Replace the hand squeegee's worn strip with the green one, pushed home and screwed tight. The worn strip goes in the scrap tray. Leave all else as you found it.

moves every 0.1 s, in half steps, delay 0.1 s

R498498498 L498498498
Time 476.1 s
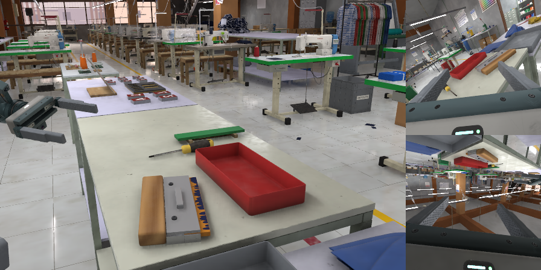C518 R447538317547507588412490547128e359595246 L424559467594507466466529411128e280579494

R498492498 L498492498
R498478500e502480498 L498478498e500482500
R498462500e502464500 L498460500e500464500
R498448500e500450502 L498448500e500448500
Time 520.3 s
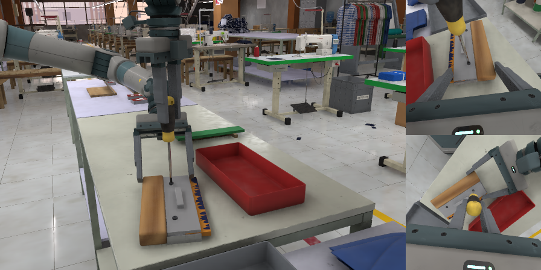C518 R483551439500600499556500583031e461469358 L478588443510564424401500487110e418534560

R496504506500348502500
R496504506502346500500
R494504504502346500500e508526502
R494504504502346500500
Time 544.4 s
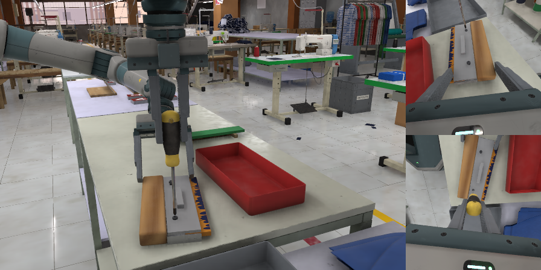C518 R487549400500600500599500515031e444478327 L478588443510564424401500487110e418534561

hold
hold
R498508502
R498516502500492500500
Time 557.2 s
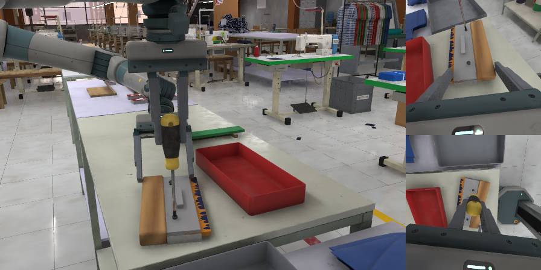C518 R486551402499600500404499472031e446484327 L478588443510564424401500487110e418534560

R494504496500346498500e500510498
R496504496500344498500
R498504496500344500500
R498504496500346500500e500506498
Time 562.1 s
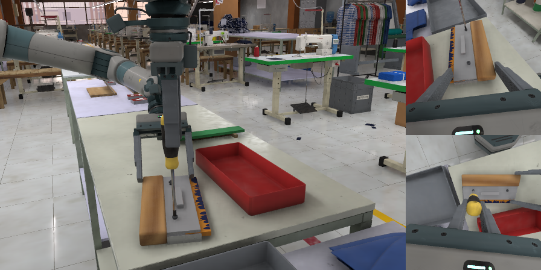C518 R488551402500600500491500600031e446481328 L478588443510564424401500487110e418534560

R492504504500346500500
R492504502500346500500
R492504502500346500500e504510502
R492504500500346500500e502508500
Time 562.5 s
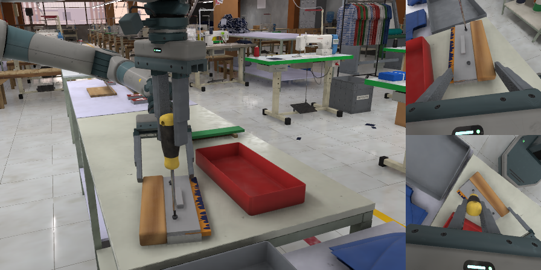C518 R487551402500600500419499559031e446483328 L478588443510564424401500487110e418534560

R492504500500346498500e502508500
R492504498500346498500e502510500
R492504496500346498500e500508498
R494504496500346500500
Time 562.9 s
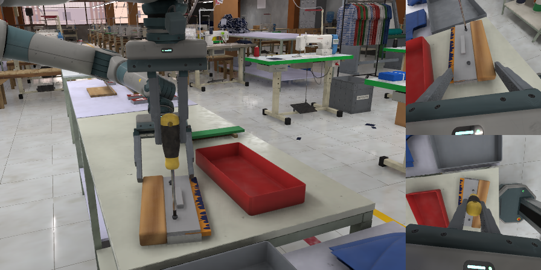C518 R486550402499600500403500478031e446484327 L478588443510564424401500487110e418534560

R494504496500346500500
R496504496500346500500
R496504494500346498500e500510498
R498504494500348500500
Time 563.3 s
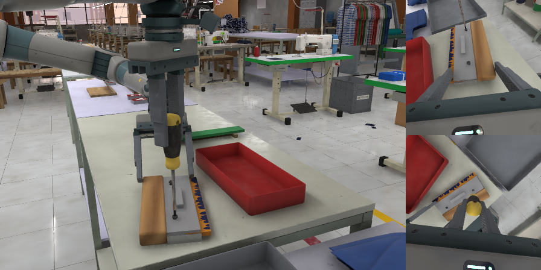C518 R486550402499600500453500412031e446485327 L478588443510564424401500487110e418534560

R500504494500352500500
R500498496500390500500
R498488498500446500500
R496486502500518498500e502490506
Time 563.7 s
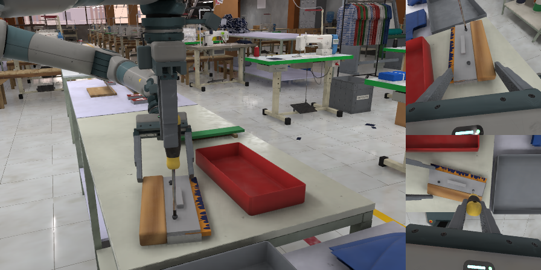C518 R486550401499600500530500405031e446487326 L478588443510564424401500487110e418534560

R496486504498580498500e502488504
R496490506498620498500e504486508
R496494508500640500500e504492506
R498496508500646500500e504492506
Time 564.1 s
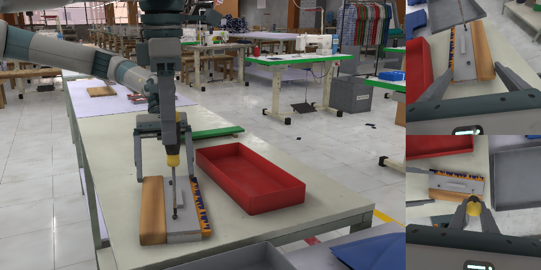C518 R486549401500600500503500400031e446485326 L478588443510564424401500487110e418534561

R498496506502648500500e504492508
R500496506500648500500
R500496504500648500500
R500498504500650500500e504494506
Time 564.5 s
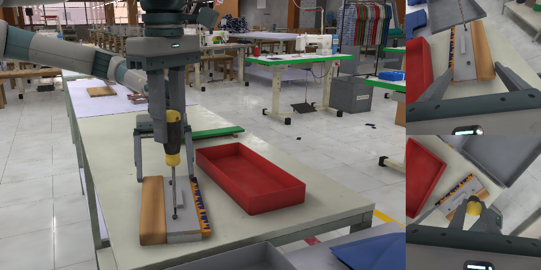C518 R486549402500600500429500430031e446484327 L478588443510564424401500487110e418534561

R502498504500650498500
R502498504500650498500e502488506
R502496502500648498500
R502496500500648500500
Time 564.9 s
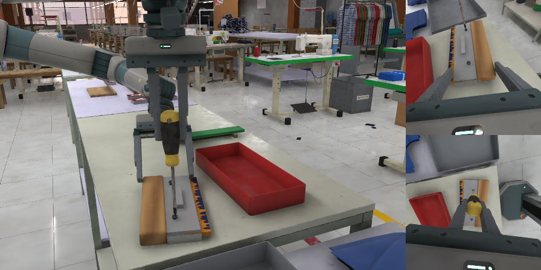C518 R487549402500600500400500507031e446483327 L478588443510564424401500487110e418534561

R502498498500650500500e502490506
R502498498500650500500
R502496498500650498500
R500496496500650500500e500488504
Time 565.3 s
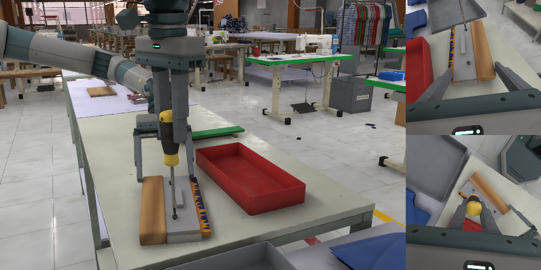C518 R487549402500600500438500579031e446481328 L478588443510564424401500487110e418534561

R500496496500650500500
R498498496500648500500
R498498496498648500500
R496498496498648500500e500492502
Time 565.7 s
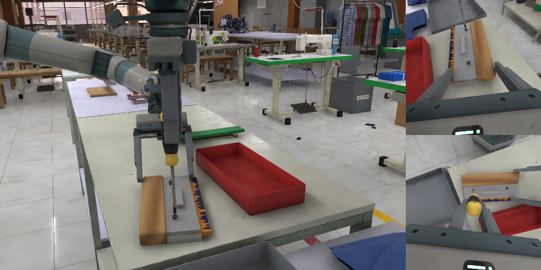C518 R488549401500600500507500600031e445480327 L478588443510564424401500487110e418534561

R494498496500650500500
R492498496500650500500
R494496498500620500500e498488502
R496496500500574500500
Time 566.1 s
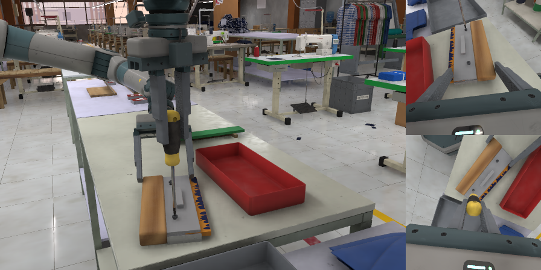C518 R487549400500600500585500553031e444479327 L478588443510564424401500487110e418534561

R496496502500534500500
hold
hold
hold
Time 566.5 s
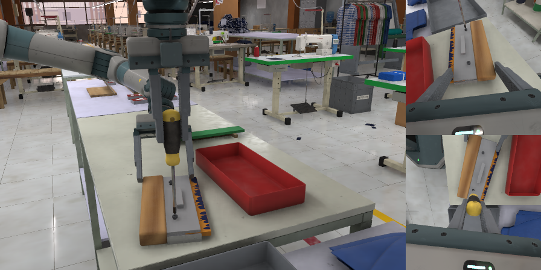C518 R487549400500600500597500523031e444478327 L478588443510564424401500487110e418534561

R496506500
R496514500500494500500
R498514502500454500500
R500508502500408500500
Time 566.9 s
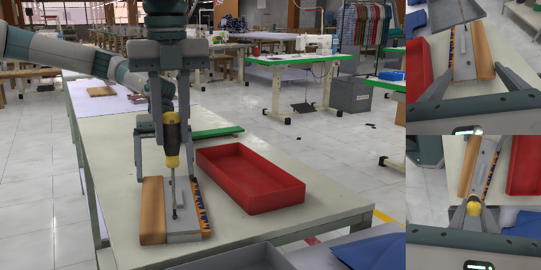C518 R487550400500600500597500525031e444478327 L478588443510564424401500487110e418534561

R500504504500372500500
R500504504500354500500e508510506
R500504506500350500500
R498504506500348500500
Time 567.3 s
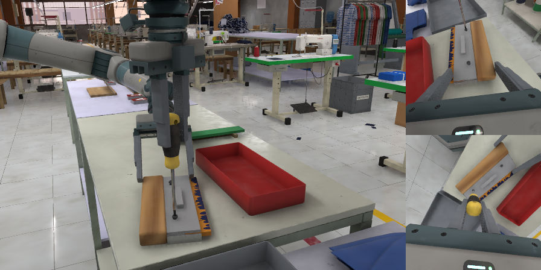C518 R488550401500600500559500580031e445480327 L478588443510564424401500487110e418534561

R496504506498348500500e508508506
R496504506500346500500
R494504506500346500500
R494504504500346500500e506508506
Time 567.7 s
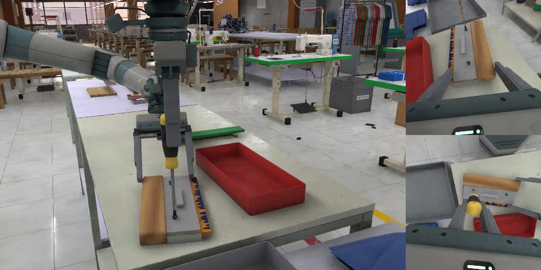C518 R488550402500600500479500598031e446481327 L478588443510564424401500487110e418534560

R492504504500346500500
R492504502500346500500
R492504502500346500500e504508502
R492504500500348500500e504508502
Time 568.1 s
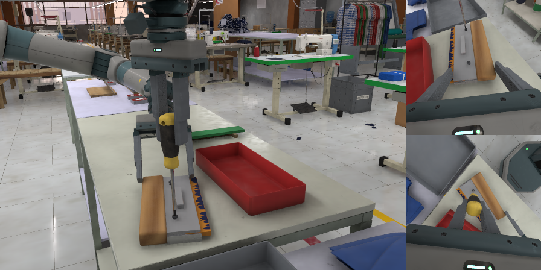C518 R487550402500600500412500548031e446482328 L478588443510564424401500487110e418534561

R492504500500348500500e502506500
R492504498500348498500e502510500
R492504496500346498500e502514500
R494504496500346500500e500512496
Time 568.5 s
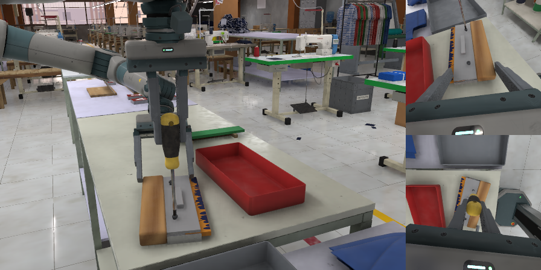C518 R486550402500600500406500465031e446483327 L478588443510564424401500487110e418534560

R494504494500346500500
R496504494500346500500
R496504494500348498500e500512498
R498504496500350498500
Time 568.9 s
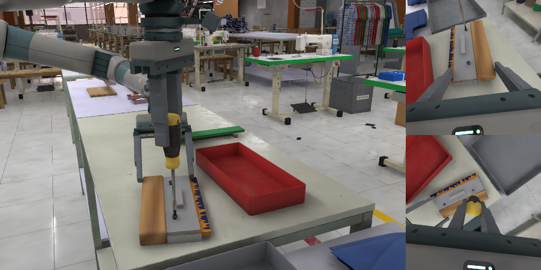C518 R485550401500600500465500406031e445485326 L478588443510564424401500487110e418534560

R500502496498354500500
R500496498498396500500
R498486498500454500500
R496484502500526498500e502488506
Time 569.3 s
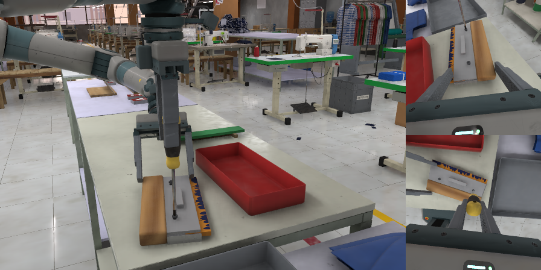C518 R486550401500600500535500406031e445486326 L478588443510564424401500487110e418534561

R496486504500586498500e502484506
R496492506500624500500e504486508
R498496506500640500500e504492506
R498496506500646500500
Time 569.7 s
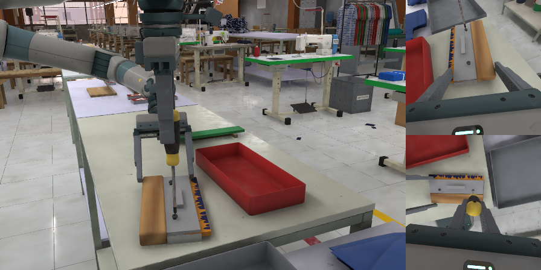C518 R485549401500600500491500400031e445485326 L478588443510564424401500487110e418534561

R498496506500648500500
R498496506500648500500e504488508
R500496506500648500500
R502498506500648500500
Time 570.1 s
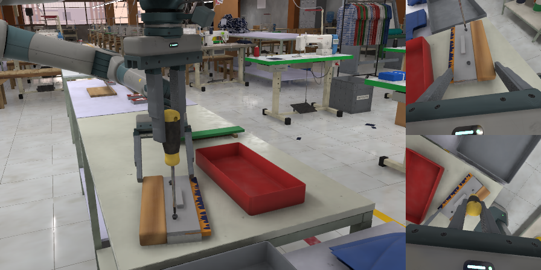C518 R486549402500600500427500432031e446484327 L478588443510564424401500487110e418534561

R502498504500650498500
R502498502500650498500e502490506
R502498502500650498500
R502496500500648498500
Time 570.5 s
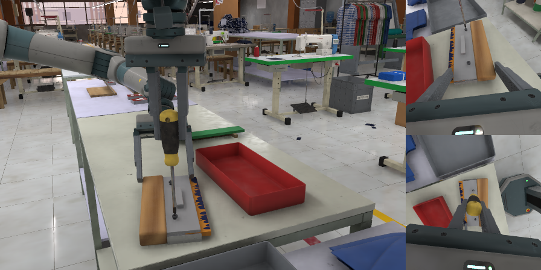C518 R487549402500600500402500519031e446482328 L478588443510564424401500487110e418534561

R504496500500648500500e502490504
R502496498500650500500
R502498496500650500500
R500498496500650498500e498490502
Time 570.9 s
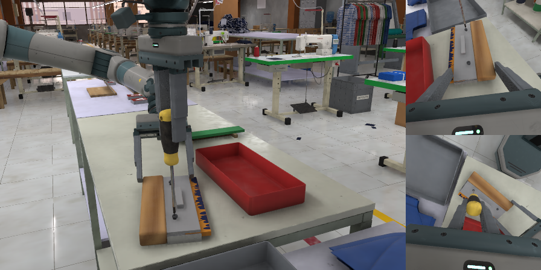C518 R487549402500600500449500586031e446480328 L478588443510564424401500487110e418534561

R500498496500650498500
R498496496500650498500
R496496496500648500500e500490504
R496496496500648500500
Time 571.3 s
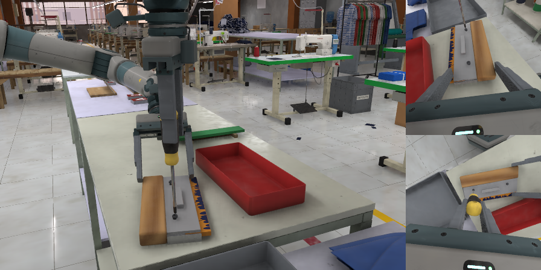C518 R488549401500600500530500595031e445479327 L478588443510564424401500487110e418534561

R494496496500648500500
R494498498500648500500e498490500
R494506498500616500500
R494514500500572500500
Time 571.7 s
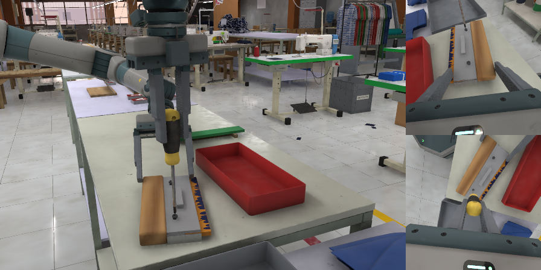C518 R487549400500600500586500551031e444478327 L478588443510564424401500487110e418534561

R496514500
hold
hold
hold
